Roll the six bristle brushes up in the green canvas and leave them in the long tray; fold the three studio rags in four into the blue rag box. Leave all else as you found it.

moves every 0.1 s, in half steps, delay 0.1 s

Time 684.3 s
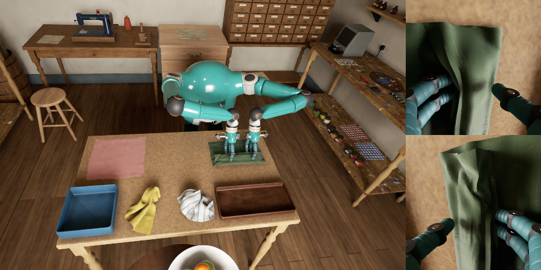C543 R554742466504593465490535593048t500467646i512532647m488532647e481665472 L583741470504594467510467406049t500533645i512467646m488468646e651677516

hold
Rt500498500i500501500m500502500 Lt500502500i500499500m500498500
R500502498504500503500t500497500i500502500 L500500498504500501500t500503500i500497500m500497500
R501502494510500503500t500498500i500501500e498502500 L501500494510500501500t500502500i500498500
R501502492516500502500t500496500i500504500m500504500 L501502492514500502500t500504500i500496500m500496500
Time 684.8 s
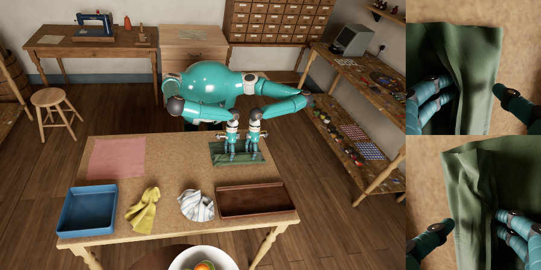C543 R554742466504594466489534593049t500466645i512533647m488533647e481665472 L583742470504595468510468406050t500534645i512467646m488467646e650677516

R501502490518500500500t500498500i500502500m500502500 L501502490514500502500t500502500i500498500m500498500
R501504490516500502500t500495500i500506500m500506500 L501502490514500502500t500505500i500495500m500495500
R503504490516500502500t500498500i500502500m500502500 L501502492514500502500t500502500i500498500m500498500
R503504492520500503500t500496500i500504500m500504500 L501504494516500502500t500504500i500496500m500496500
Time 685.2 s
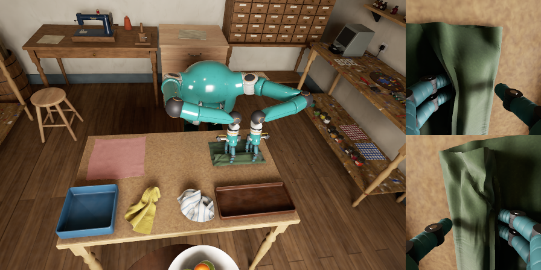C543 R554743464502598478489522597057t500462645i512537647m488537647e480668471 L584742468502598480511480403058t500538645i512463646m488463646e649677514

R501506494524500501500t500498500i500502500m500501500 L501506494522500503500t500502500i500498500m500498500
R501508494526500501500t500497500i500503500m500503500 L501508494526500503500t500503500i500497500m500497500
R501508494526500503500 L499510494526500503500
R503506496518500502500 L501508496518500502500
